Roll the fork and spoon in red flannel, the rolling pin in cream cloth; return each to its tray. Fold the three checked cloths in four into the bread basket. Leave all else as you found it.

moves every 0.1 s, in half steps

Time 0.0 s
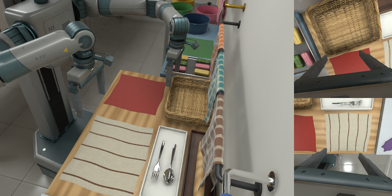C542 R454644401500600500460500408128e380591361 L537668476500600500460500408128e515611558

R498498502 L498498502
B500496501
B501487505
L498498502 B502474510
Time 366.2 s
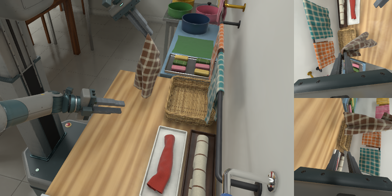C542 R479664418589536529537407500032e391591336 L506606464564576491425565510010e503558546

R485480507528522503500 L501500462502468520500e504450430
R485478507530524503500 L502500460500466520500e501448428
R485476507532524501500 L502500460500466520500e498450432
R488476505532526501500 L500498460498468520500e495456439
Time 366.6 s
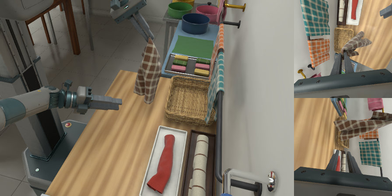C542 R477661419592532522537410477032e388594337 L507607456555583503417555495010e503549533

R489476505532526501500 L500498460498468518500
R493476505530524501500 L499498462496470518500e493458445
R493480505528522501500 L501502464497472516500e491452449
R496478504526522498500 L503498466497474514500e490444455
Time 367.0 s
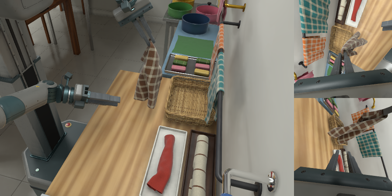C542 R476657419594530515534415459032e386598339 L507607450546588511414547480010e502542523

R498476504526522496500 L501498468495476512500e490460459
R499476506526524496500 L501498470495476512500e491478467
R499476506526524496500 L501500470495478512500e491492467
R499478506525524494500 L503500472495478512500e491504467
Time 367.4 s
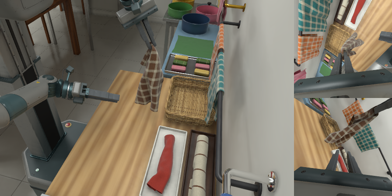C542 R476654420596527506526423442032e386603342 L508607444537591515415540467010e500537517

R499478506525524494503 L503500472493478509500
R499476506525524492500 L501500470493478509500
R499476508527522492500e506530527 L501500472493478509500
R499476508527522492500e506528527 L501498472493478509500
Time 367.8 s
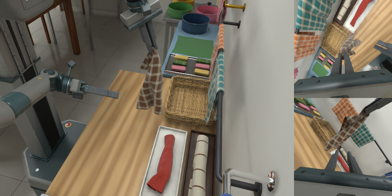C542 R476650420597523496512434426035e386609346 L509607438528594517418533453010e499538512

R499476508527522490500e505528529 L500500474493478507500
R501476508527520490500 L500500474493478507500
R499476508527520490500 L498500474493478505500
R501476508527518490500 L499498472493478505500
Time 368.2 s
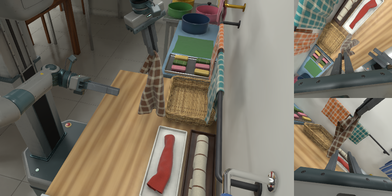C542 R476646421597519487499447415035e386614351 L509608433522596516424527441010e497540507

R501476508529518489503 L498498474493476505500
R503474508529518487500 L499498472493474505500
R505474509532518485500 L497500472493474505500
R507474511533518485500e509530533 L497500472493472505500
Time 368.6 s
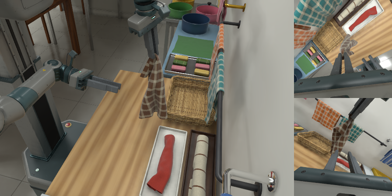C542 R477642422597515480486464408038e386619356 L509608427516597516433522429010e495541502

R509472509535520485500e513530535 L495500471493472505500
R511472511533520485500e515530537 L497500472491472505500
R511474509532518485500e513528539 L496498474491472505500
R511476507530518485500 L496498476494474503500
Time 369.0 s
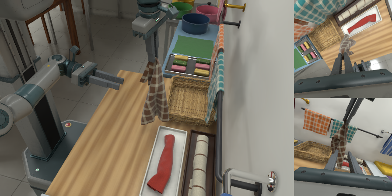C542 R479638424595512472473485405038e387625362 L509608422510599514446517418010e493543498

R509480507527516486500 L496498480494478503500
R505482507521512490500 L495498484496482502500
R503486506517508493500 L497498488496486502500
R502490504509506495500
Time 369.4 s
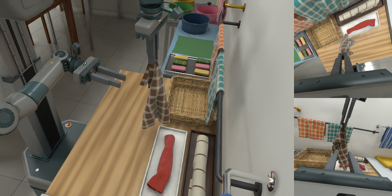C542 R480635424594510466466499406038e388628368 L508608419507599513455514412010e492544495

hold
hold
R500498504500500500500
hold
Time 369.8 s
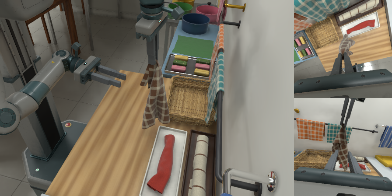C542 R481635424593510465465500406038e388629369 L508608418507599512455514412010e492544495

hold
R498498502
hold
L500498504
hold
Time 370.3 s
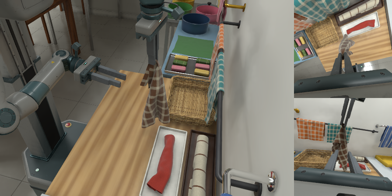C542 R481635424593510465465500406038e388629369 L508608418507599512455514412010e492544495

hold
hold
hold
hold
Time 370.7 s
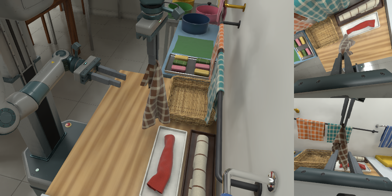C542 R481635424593510465465500406038e388629369 L509608418507599512455514412010e492544495

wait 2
R502490496495492506500
R505482490493484511497
R512472483488476517500e512440429
R514470479486472521497e515426419
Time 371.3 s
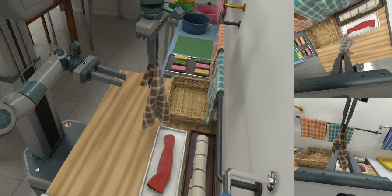C542 R482633423595514472472495404035e389624362 L509608419507599512455514412010e492544495

R518470478486470523500e516414413
R520470478486470525500
R524470478486470525500
R526472480486472523496
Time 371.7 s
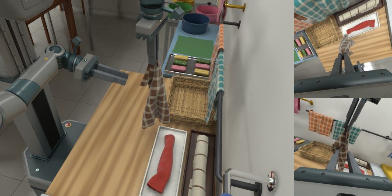C542 R485628419596524485489485402033e391609348 L509608418507599512455514412010e492544495

R528476480488474519500
R528480482491480515500
R532488485493486509500
R537496491
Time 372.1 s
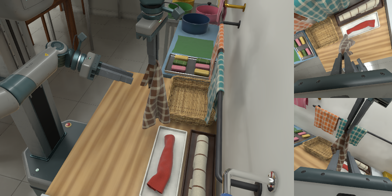C542 R491625415594535498506478403029e393597340 L509608418507599512455514412010e492544495

R545506496498496502500e524482498
R548512502500498502497
R546516502
R538516503 L498498504
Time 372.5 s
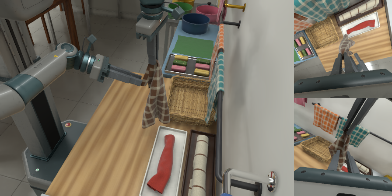C542 R499627414593536499508477403026e397595340 L509608418507599512455514412010e492544495

R524510502
hold
hold
hold
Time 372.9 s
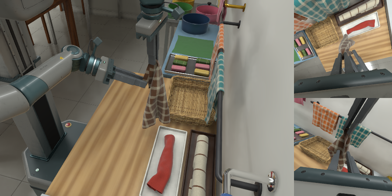C542 R502628414593536499508477403026e398596341 L509608418507599512455514412010e492544495

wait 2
R500498504
R499498506
hold
R498498504
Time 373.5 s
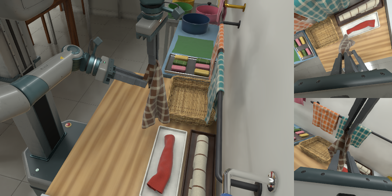C542 R502628414593536499508477403026e399596341 L509608419507599512455514412010e492544495

hold
hold
R498498502500500500474
hold
hold
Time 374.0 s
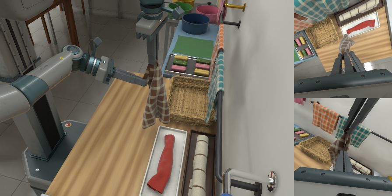C542 R502628414593536499508477403002e399596341 L509608418507599512455514412010e492544495

hold
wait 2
R492492499498500498500 L496498504
R487486493494498495500
R479480488493496493500 L494498503
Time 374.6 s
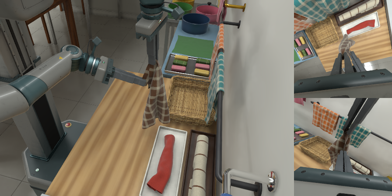C542 R502628414593536499508477403002e398596341 L508608418507599512455514412010e492544495

R475476484489494493500 L492496503
R474474482486492495500 L490496503
R474472482482492494500 L492498503
R475472484480492494500 L492498503
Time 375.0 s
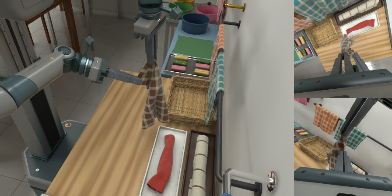C542 R497623410595532500511469406002e392592337 L507608418507599512455514412010e492544495

R479470488480492496500e486466479 L493498505
R483470490476492498500 L491498505
R486472495472492499500 L491498505500500500510
R486474497466490499500 L491498505
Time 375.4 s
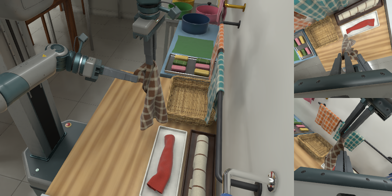C542 R494619408595530501515456411002e390587334 L506608419507599512455514412020e492544495

R488472497462490499500 L491496505
R490472497458490498500 L491494505
R492472497456490498500 L491494505500500500506
R492474497454490498500e515474493 L493494505
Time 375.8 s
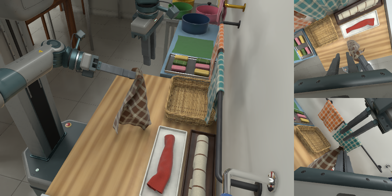C542 R493614406596529499519436426002e391583332 L505608419507599513455514412026e492544496

R494474499456490498500 L493494505
R496474500456492498500 L497492508
R500474502458492498500 L499488510498500498500
R502474504458492498500 L502484518494500497500
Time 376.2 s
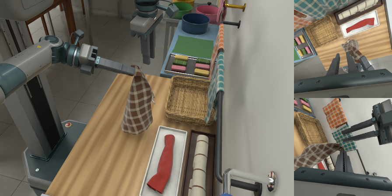C542 R492610406596528497522419446002e394579331 L505607420507599512455514412026e493544496

R503474506460492498500 L506478525492500495503
R505476507460494500500 L509474533491500493500
R507476509460496500500 L511472537491500491504
R509476509460496500500e539484508 L512474541489500489500
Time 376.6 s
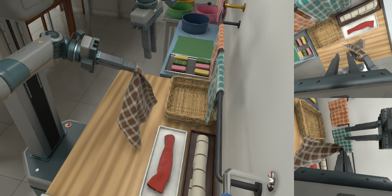C542 R493607406596527495524408468002e398578332 L506603424511599508456512411030e496542504

R509478509460496500500 L512476543489500489500
R509478509460496500500 L514480543489500487500e520490562
R509480509460496500500 L512486543491502487500e517488558
R509480509460496500500 L512494543489500485500
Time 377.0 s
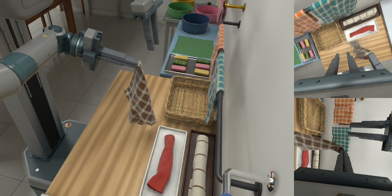C542 R495603407596525491524403491002e405575334 L509600431519598501456509411030e500540515

R509482509460496500500 L508502543489498483500
R509480509460496500500 L508508547488496481500
R511482509460496500500 L505514551488496479500
R511482509460498500500 L503522556486496475500
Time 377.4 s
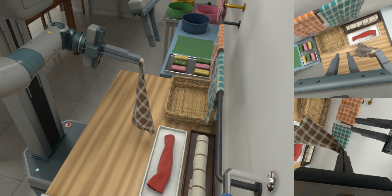C542 R497600408597523488524404515002e411574336 L511601438530595495459508409030e502541526

R513482511460498500500e545484516 L501526558484494472500
R513482513460498500500 L497530556482494472500
R513484511460498500500 L495532556483494470500
R513484511460498502500 L493534552483494470500
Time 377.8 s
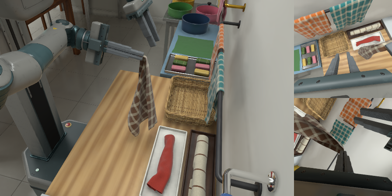C542 R500598410597520485524410535002e418571339 L511606447544589488462506408030e504546538

R513484511460498502500 L490536547483494470503
R511486511460498502500 L486536539485496470500e497540530
R511488511462498503500 L485536533485498470500
R511490511462498503500 L484534523487500471500
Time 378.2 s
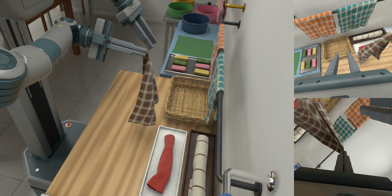C542 R502596411597517481525421556002e424569342 L510612454559578481466503406033e503553545

R509490509462498503500e536478521 L481534514486500473500
R509490511459498504500 L477536506486502473500
R509492511457498506500 L476540502487502471500
R509492511457498506500 L474544500487504469500
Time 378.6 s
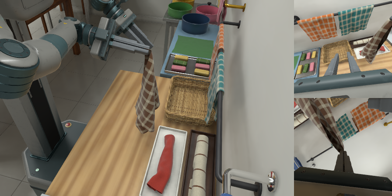C542 R504594413597514479525440576002e431565346 L506619456573563474466501406033e502563544

R509492511455498506500 L470546499487504469500e484566476
R509492511455498506500 L466546497487506469500e480566472
R509492511455498506500 L466546495487504471500e479566470
R507494511457498506500 L468546495487504471500
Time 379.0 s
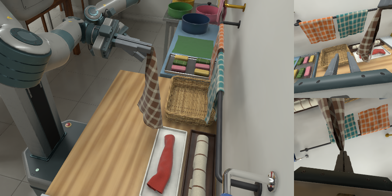C542 R506593414597511477526463589002e436562350 L501628455582547467463500407033e499575539

R507494509461498507500 L468544495488504473500e471576483
R505494509465500505500 L470540493488504475500e468582497
R505494509469500505500e517490514 L472534493490504479500e465582509
R503494508474500504500e507502509 L478528496492504481500e467570511
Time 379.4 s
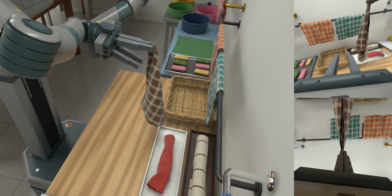C542 R508593415596509475526484595002e441559353 L497635454587531463461499408033e493589537

R501496506480498502500e500508502 L482520498495504486500e473552512
R500498504 L488512499e483532509
Le493514505
hold
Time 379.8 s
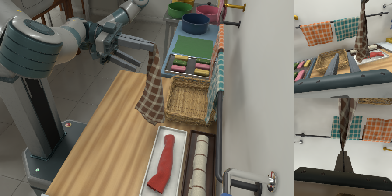C542 R508592416597508475526493596002e441560353 L494638453589525461460500409033e490596539

L498498502
hold
R498496504
hold
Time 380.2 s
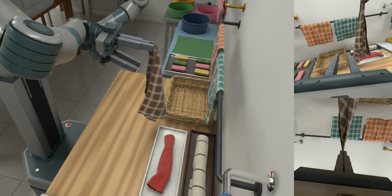C542 R508592416597508475525493596002e441560353 L494638453588525461459500409033e490596539

hold
L500500500
hold
hold
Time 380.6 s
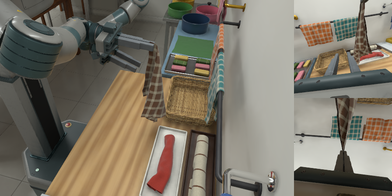C542 R508592416597508475525493596002e441560353 L495638453588525461459500409033e490596539

hold
hold
hold
hold
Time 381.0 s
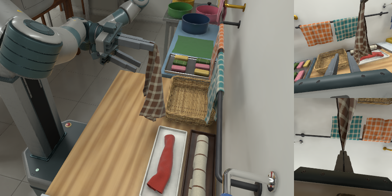C542 R508592416597508475525493596002e441560353 L495638453588525461459500409033e490596539

hold
hold
hold
hold
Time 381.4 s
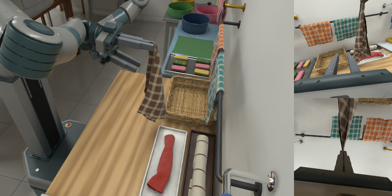C542 R508592416597508475525493596002e441560353 L495638453588525461459500409033e490596539

hold
hold
hold
hold
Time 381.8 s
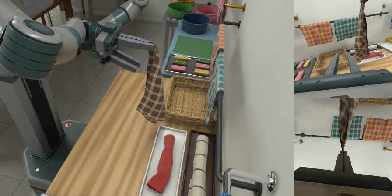C542 R508592416597508475525493596002e441560353 L495638453588525461459500409033e490596539

hold
hold
hold
hold
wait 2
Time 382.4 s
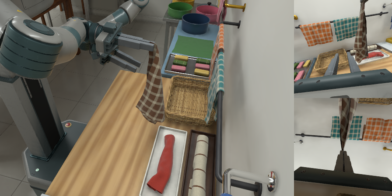C542 R508592416597508475525493596002e441560353 L495638453588525461459500409033e490596539

R498498502499500508500 L494500495500498500500
R498498502503500514500 L491502489e486520497
R498498502504500522500 L486504483e480530494
R498500502507500529500 L484506478498498498500e477536492
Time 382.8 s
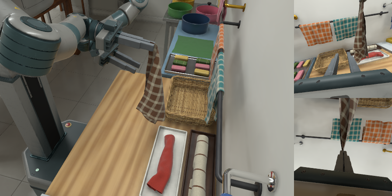C542 R508592416596515475526493596002e441557352 L494639452589525462460500408033e488599538

R498502502507500535500 L482508474e471542489
R498502502509498539500 L481508470498498498500e465550489
R498502504508498543500 L481510468500498498500e459554490
R496502504510498543500 L479508466498498498500e457554488
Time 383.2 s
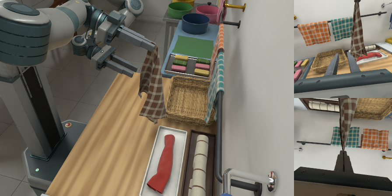C542 R508593416590537477527495596002e439549350 L491641446590524463462500408033e482607536

R496500504510500543500 L477510464498498498500e453554488
R494502503510500545500 L477510466498498498500e451554486
R494500503510500543500 L479510468e451552488
R493500505510498541500 L481508470500498498500e451548490
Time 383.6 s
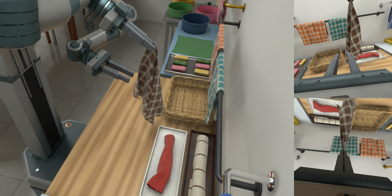C542 R508594416577560480528496596002e438539349 L487643440591523464463500407033e474617533

R493498505509498537500 L482506472e457540488
R491498505507498533500 L484506476498498498500e463532487
R493498505506500525500 L488506481e469526489
R496498504504500518500 L489504487e474520494
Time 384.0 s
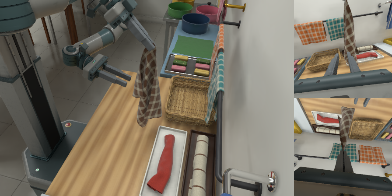C542 R507594416564575484528497596002e437533348 L485644435591522465464500407033e467623531

L495502493500500500500e484512499
hold
R498500504500500502500 L498498502
hold
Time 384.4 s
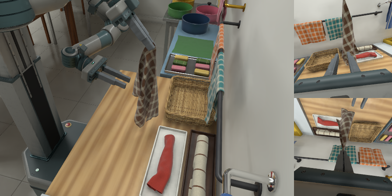C542 R507594416560578485528497596002e437532348 L484645434591522465465500406033e465625531

hold
hold
hold
hold
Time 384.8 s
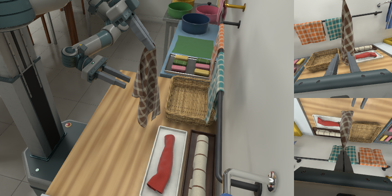C542 R507594416560578485528497596002e437532348 L484645434591522465464500407033e465625531

hold
R498498502
hold
hold
